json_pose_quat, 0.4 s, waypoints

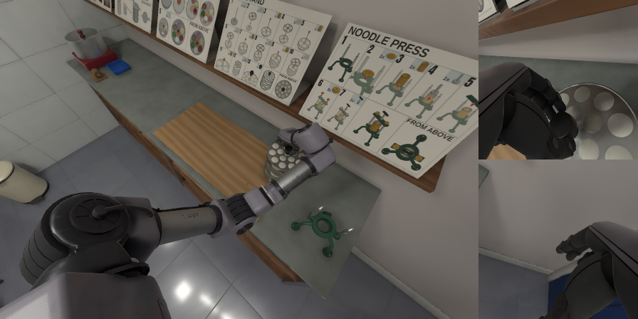R 523 -318 283, 0 -13 -99, 99 -11 1, 96, tips 15 -12 123, 26 105 124, 5 106 125, -16 106 122, -40 102 103. L 622 321 241, 1 -1 -100, -38 -93 1, 33, tips 15 -23 124, 23 -72 125, 5 -69 125, -11 -40 66, -27 -38 59. Base. Head 56 57. Camera 199 58 850, 30 46 -84, 83 -55 0
{"right": {"position": [0.523, -0.318, 0.283], "rotation": [0.047, 0.745, 0.664, -0.042], "gripper": 0.096, "thumb": [0.015, -0.012, 0.123], "index": [0.026, 0.105, 0.124], "middle": [0.005, 0.106, 0.125], "ring": [-0.016, 0.106, 0.122], "little": [-0.040, 0.102, 0.103]}, "left": {"position": [0.622, 0.321, 0.241], "rotation": [0.004, 0.981, -0.192, 0.005], "gripper": 0.033, "thumb": [0.015, -0.023, 0.124], "index": [0.023, -0.072, 0.125], "middle": [0.005, -0.069, 0.125], "ring": [-0.011, -0.040, 0.066], "little": [-0.027, -0.038, 0.059]}, "base": [0.000, 0.000, 0.000], "head": [0.984, 0.992]}

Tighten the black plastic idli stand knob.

{"right": {"position": [0.522, -0.317, 0.283], "rotation": [0.046, 0.745, 0.664, -0.042]}, "left": {"position": [0.623, 0.321, 0.241], "rotation": [0.001, 0.995, -0.103, 0.000], "gripper": 0.014, "thumb": [0.016, -0.036, 0.121], "index": [0.023, -0.066, 0.124], "middle": [0.005, -0.063, 0.123], "ring": [-0.011, -0.040, 0.063], "little": [-0.027, -0.038, 0.058]}}
